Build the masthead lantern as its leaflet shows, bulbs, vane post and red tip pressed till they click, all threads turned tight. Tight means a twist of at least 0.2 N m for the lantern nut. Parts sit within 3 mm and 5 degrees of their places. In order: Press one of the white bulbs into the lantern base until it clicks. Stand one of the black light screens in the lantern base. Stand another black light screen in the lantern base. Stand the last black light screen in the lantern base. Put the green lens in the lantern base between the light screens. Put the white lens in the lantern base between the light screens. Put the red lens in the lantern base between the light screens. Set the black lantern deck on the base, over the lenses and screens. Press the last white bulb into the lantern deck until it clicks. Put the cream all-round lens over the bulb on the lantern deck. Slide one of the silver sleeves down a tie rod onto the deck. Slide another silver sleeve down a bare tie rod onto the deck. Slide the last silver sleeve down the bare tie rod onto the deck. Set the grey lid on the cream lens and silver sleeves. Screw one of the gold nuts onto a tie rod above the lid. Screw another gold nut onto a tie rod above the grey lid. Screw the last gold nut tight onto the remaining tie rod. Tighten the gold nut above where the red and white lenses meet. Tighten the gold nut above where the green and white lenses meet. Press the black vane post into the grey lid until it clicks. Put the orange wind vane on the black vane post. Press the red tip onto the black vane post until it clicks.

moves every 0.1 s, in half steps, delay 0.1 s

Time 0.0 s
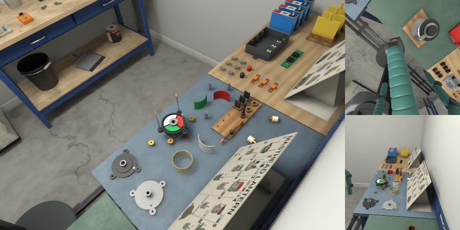C552 R356619273499600500570500429128e307536303

hold
B502500499
B506500498
B511500496
B517500493
B523500491
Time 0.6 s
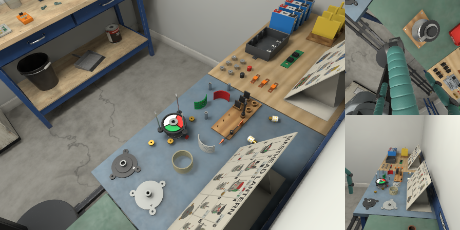C552 R358619274499600500570500428128e309536304

B528500489
B533501487
B539502484
B544501483
B548502481
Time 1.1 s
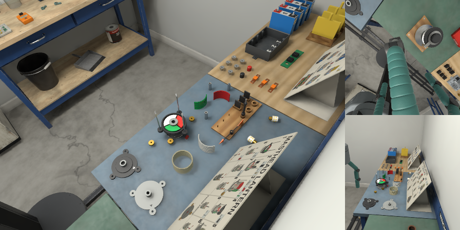C552 R368619282500600500566500425128e320536314

B552504480
B557505478
B560506476
B562507475
B565508474
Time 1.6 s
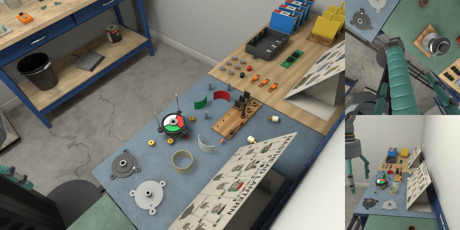C552 R386619296499600500560500420128e339536330

B568510474
B570512473
B571514472
B571516471
B571517472
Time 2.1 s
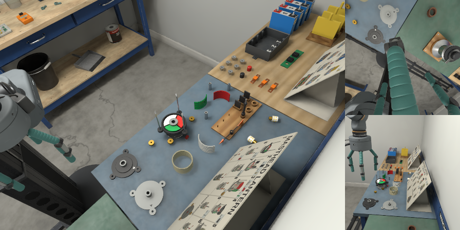C552 R407619314499600500551500414128e364536352

B571518472
B570520472
B569521472
B567522473
B564523473
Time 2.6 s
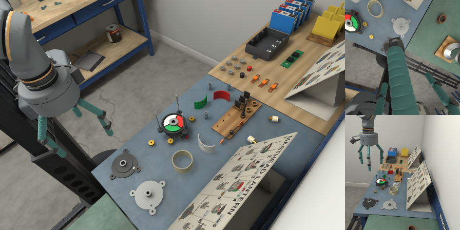C552 R428619333499600500542500409128e390536376

B561523474
B558523476
B554523477
B551523478
B546522480
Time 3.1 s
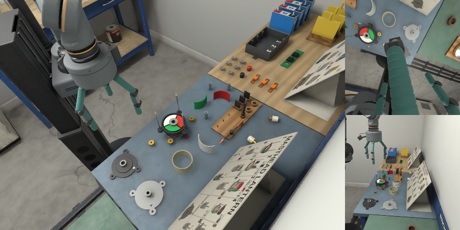C552 R445619351499600500533500406128e412536397

B542521481
B538519483
B534517485
B529516487
B523514489
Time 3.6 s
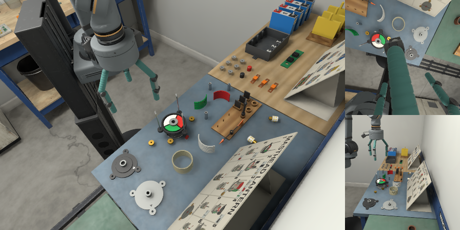C552 R457619363499600500526500404128e428536412

B519510491
B514507494
B509506496
B504503498
hold
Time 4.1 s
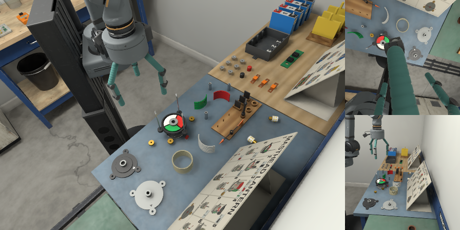C552 R461619368499600500524500403128e434536419

hold
hold
hold
hold
hold
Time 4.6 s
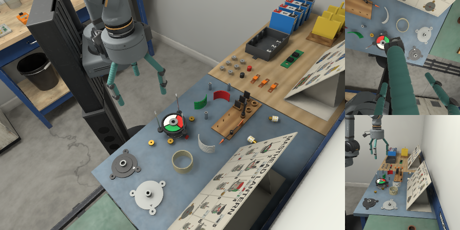C552 R461619368499600500524500403128e434536419

hold
R500502500
R500512500e500512500
R500528500e500528500
R500542500e500540500
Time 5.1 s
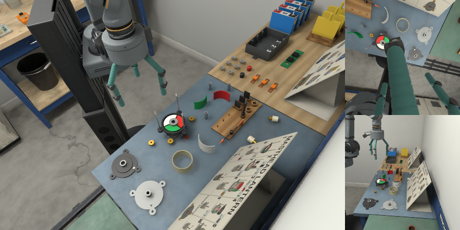C552 R461621368499600500524500403128e435537419

R500550500e500542500
R500548500e500542500
R500544500e500542500
R500542500e500542500
R500540500e500542500
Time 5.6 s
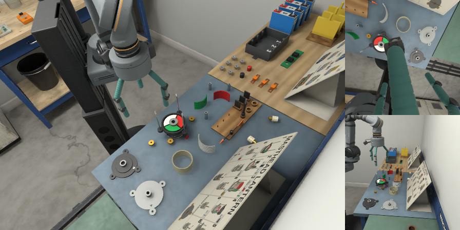C552 R461634368499600500524500403128e435548419

R500530500e498542502
Re498526502
hold
hold
hold
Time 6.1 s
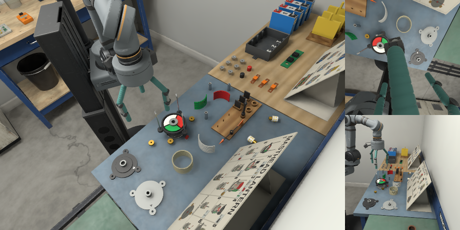C552 R461638368499600500524500403128e434556419

hold
R522486503500496500460
R544478503500492500460
R568504504500490500460
R584538504500488500460
R590556507500488500460
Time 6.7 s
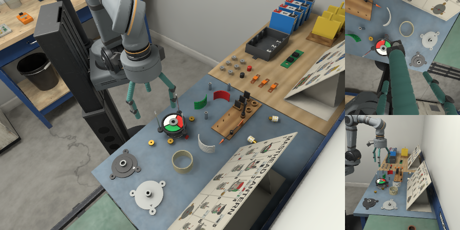C552 R469637368499600500528500404113e439556417

R590558507500488498460
R588556507500488498460
R588556507498488498460
R590558507498488498466
R590558507498488498500
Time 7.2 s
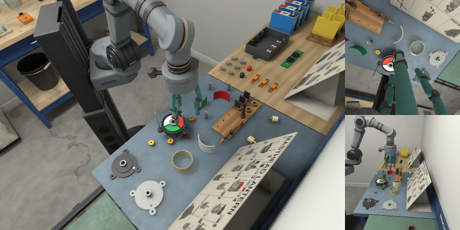C552 R493652369499600501539501408068e456560409

R588556505498488498500
R588556505498488496500
R590558507500486496500
R590558507500486498500
R590558505498488498500
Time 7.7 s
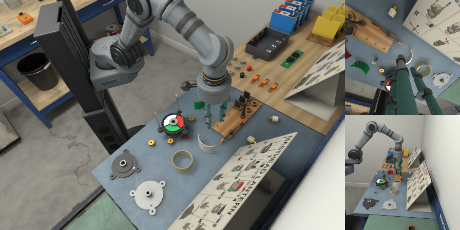C552 R518667371499600501550501413043e476570403

R590556505498488498500
R590556505498488496500
R588558505498488496500
R580560504500488498500
R568558502500488498500
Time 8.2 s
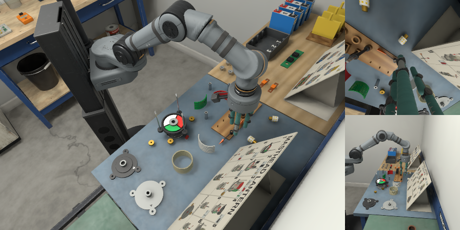C552 R542683372499600500559501420043e496589401

R542548499498492496500
R518532499498496496500
R506514498
hold
hold
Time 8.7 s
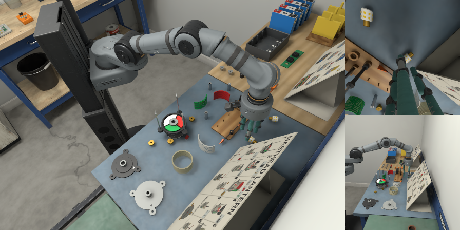C552 R551693372500600500564501423043e504602400

hold
R500512496500498500500
R502524492
R504532494
R502532498
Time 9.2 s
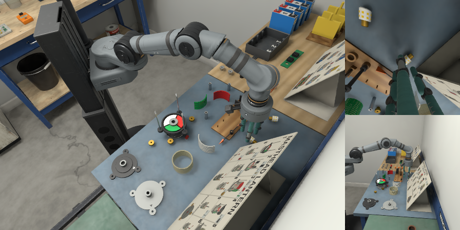C552 R552696371500600500565500424043e504604400

R500524500500500500500
R500518500
R502510500
hold
hold
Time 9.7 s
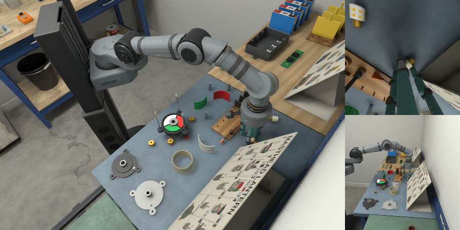C552 R552702371500600500565501424043e505608399

R500500500500500500460
R500500500500500500460
R500500500500500500460
R500500500500500500464
hold
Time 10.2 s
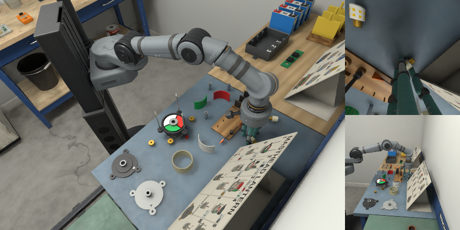C552 R552702371500600500565501424029e505608399

hold
hold
hold
hold
hold
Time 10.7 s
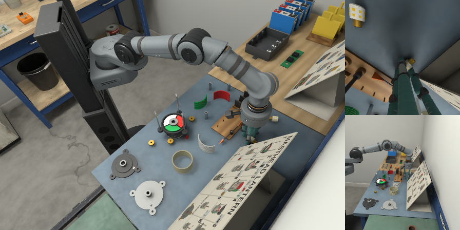C552 R552702371500600500565501424027e505608399

hold
hold
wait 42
R498476502506504498500
R496450502514510496500
R482426503526518493500
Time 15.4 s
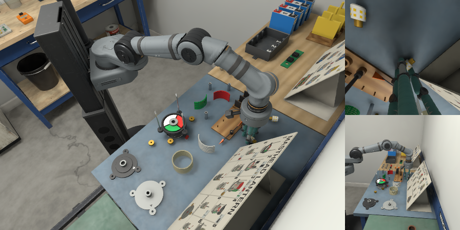C552 R552700371500600502564501423026e505607399

R468414507534524491500
R452410511538526493500
R436418514542526495500
R424430516542524497500
R415440518544524497500
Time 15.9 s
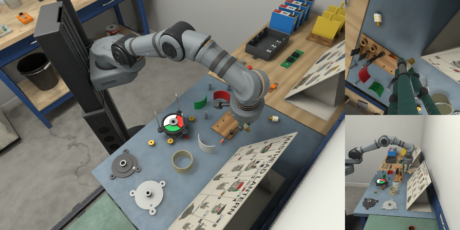C552 R542679374511595529547521415026e491595389

R409448519544524499500
R403452517544522501500
R403456519544520503500
R405456519546520505500
R403456517548518507500
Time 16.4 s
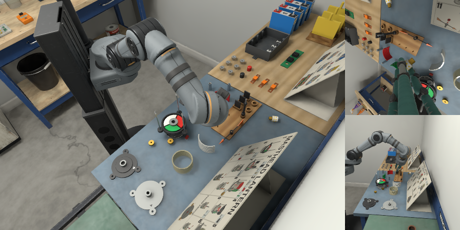C552 R518665379523577559530553420026e471584379

R401456517548516507500
R399462517548514509500
R399470517546512509500
R401492517546510511500
R407520517548508511500
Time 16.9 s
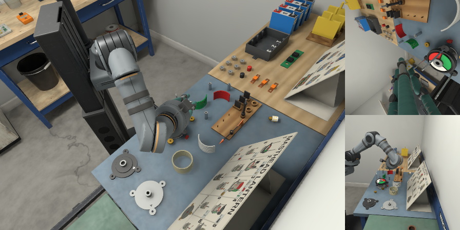C552 R493654384531549582515582445026e452584368

R432554514548506511500
R458580509548506513500
R482590505544504513500
R494586504538504511500
R498562504526502509500
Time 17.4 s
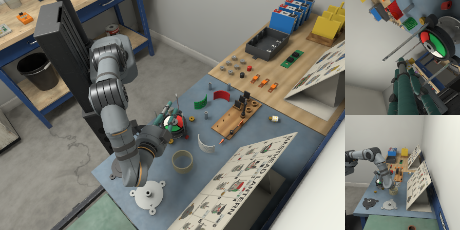C552 R477668387534512593503599487026e444612351

R498536500514502506500
R500516500
hold
hold
hold
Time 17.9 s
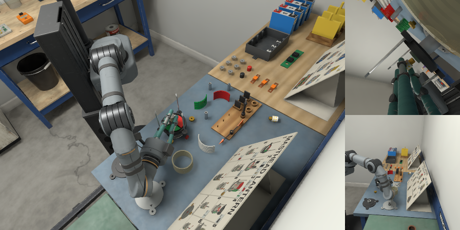C552 R477678387535500594498600500026e443629349

hold
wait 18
R504504500502500498500
R506510500502498498500
R504512500
R502512498
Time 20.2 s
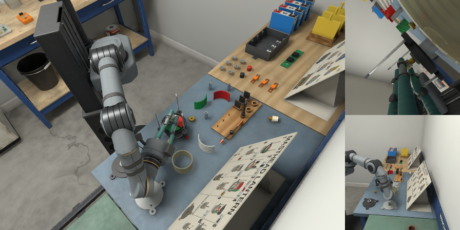C552 R478679387534499594499600501026e444631350

hold
hold
hold
hold
R500500500
R500502500
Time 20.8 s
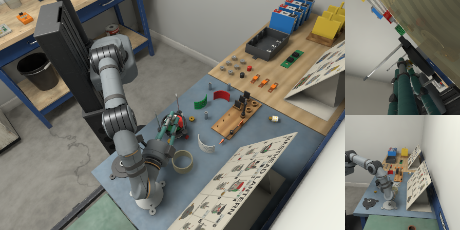C552 R478680387534500594499600501026e444633350

R500510500
R500516500
R500518500
R500516500
R500518500
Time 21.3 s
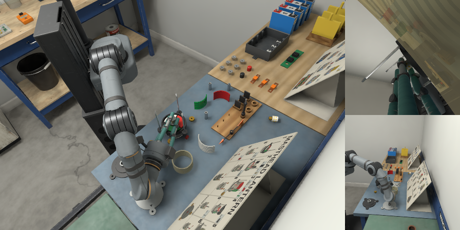C552 R478682387534498594499600502026e444635350

hold
hold
hold
hold
R500510500
R500504500
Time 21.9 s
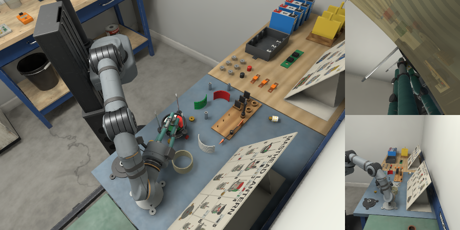C552 R478682387535497594500600503025e444637350

R500500500
R500496500
hold
hold
hold
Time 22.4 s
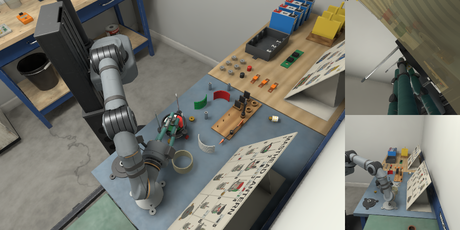C552 R478682387534500594499600501026e444634350

hold
R500498500
R500498500502500500515
hold
R500500500
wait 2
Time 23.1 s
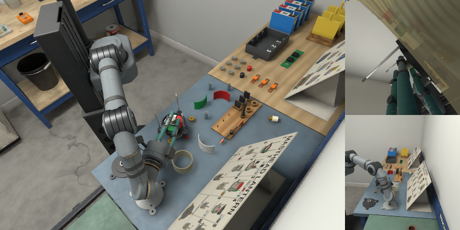C552 R478682387534499594499600501041e444634350

hold
R500498502
R500482500
R500464500496500498500
R500444498486498498500
R500428498472498495483
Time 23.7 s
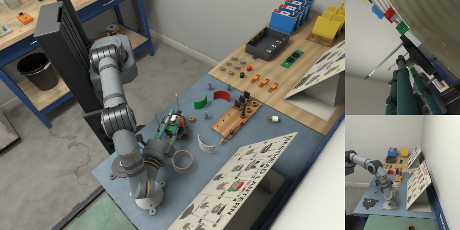C552 R478678387534500594500600500041e444630350

R502414500462498493500
R506406502456496493500
R522410509454492493500
R544422517454490493500
R569456528454488493500
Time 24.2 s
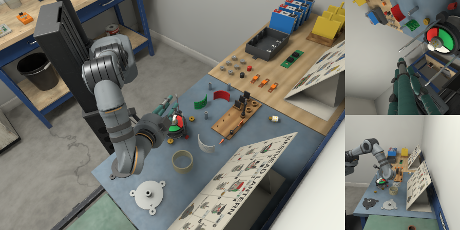C552 R480656388533532589505593465024e445590361

R587492534456488493500
R593520535456486495500
R591536533456486497500
R589544533456486497500
R587546532454484497500
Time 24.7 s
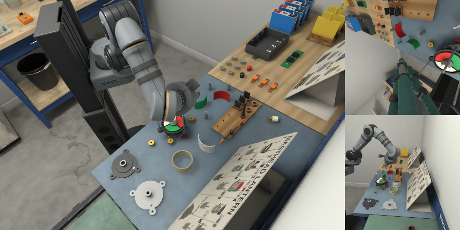C552 R502655396525566571515570430024e460573385

R587548532454482499500
R585548532456482501500
R585548532456488505500
R585548532458494509500
R585548532458498511500
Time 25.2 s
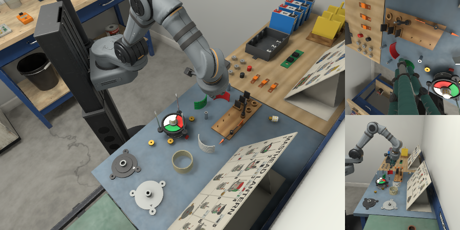C552 R525668404514590542527537411024e478570406

R585548530458500513500
R577550528460502513500
R565552524464502511500
R542544513474500507500
R518532505484500504500
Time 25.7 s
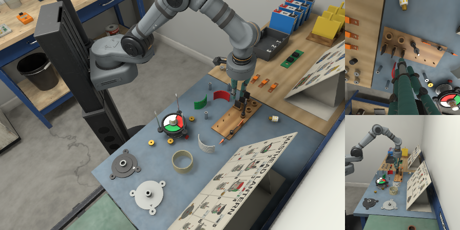C552 R547681412502600508525507403024e498578426

R502516496492500502500
hold
hold
R500502500
hold
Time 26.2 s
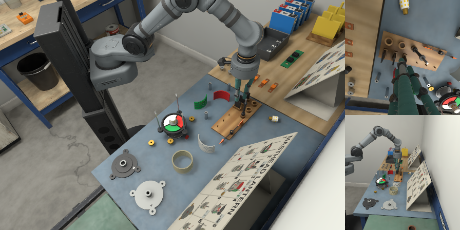C552 R549685412500600500525500403024e502580429

hold
R498500498
R498502498
hold
hold
hold
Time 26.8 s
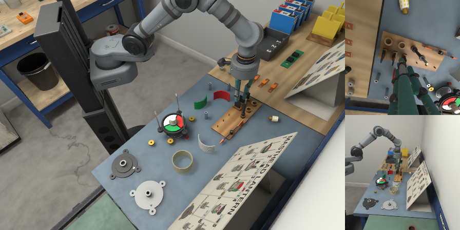C552 R549685412500600500525500403024e502580429

R496518498
R496534494500500502500
R496536496
R500528498
R498516500
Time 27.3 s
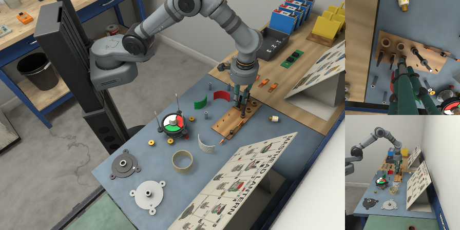C552 R548691411499600500525501403024e504583428

R500504500498500500500
R500500500
R500500502500500500476
R500500500
hold
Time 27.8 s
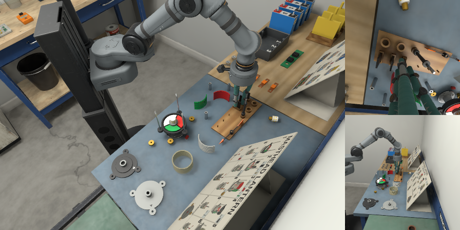C552 R548693411499600500525500403020e505584428

hold
hold
hold
hold
hold
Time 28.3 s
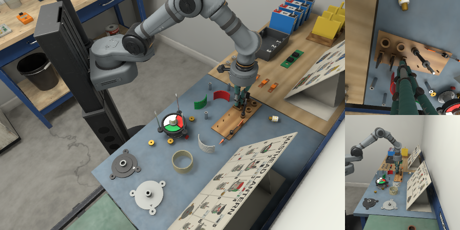C552 R548693411499600500525500403009e505584428

hold
hold
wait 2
R502498500
hold
hold
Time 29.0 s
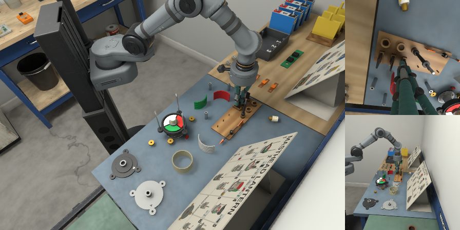C552 R549692411499600500525500403008e505584428

hold
R500482500
R496462500
R480442491
R460434483
R435444468
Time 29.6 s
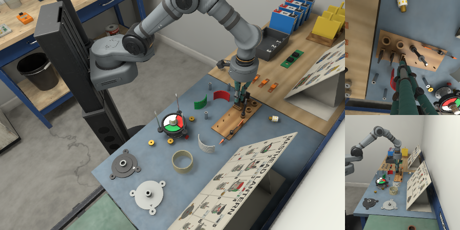C552 R547685411499600500525500403008e501580428

R415460460
R407470455
R407472455
R405472455
R405474455e427468478
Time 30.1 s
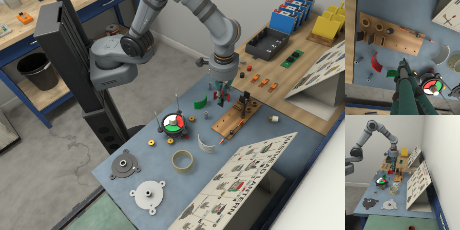C552 R525674401500600500525500403008e483567425

R405474453e427472478
R405474453502500500500e428476484
R405476455
R407484457
R417512460
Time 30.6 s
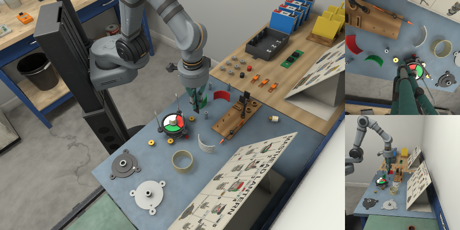C552 R499666389501600500525500403008e463559421

R433542466
R461548479
R486538492
R498520500
hold
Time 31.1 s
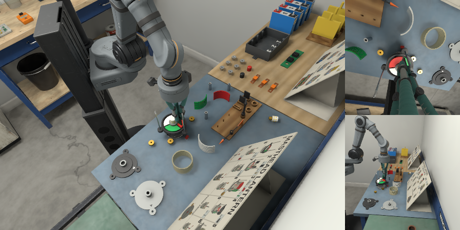C552 R484674383500600501525501403008e458559414

hold
hold
R498510500
R496520502
R496522502500500502500
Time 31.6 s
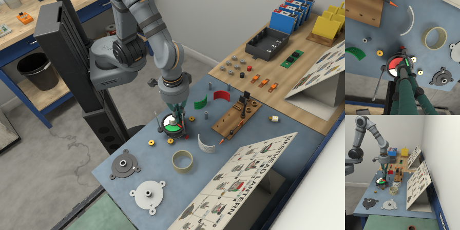C552 R484676383500600501525501403008e459560414

R498518500
R500514500
R500512500
R500508500
hold
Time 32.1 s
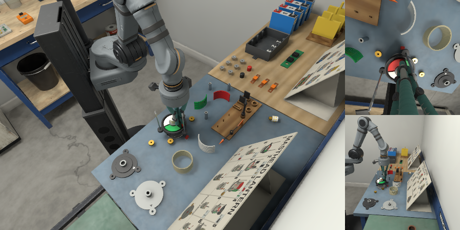C552 R484681383499600501526501403008e462561411

hold
R500502500500500500510
R500502500500500500509
hold
hold
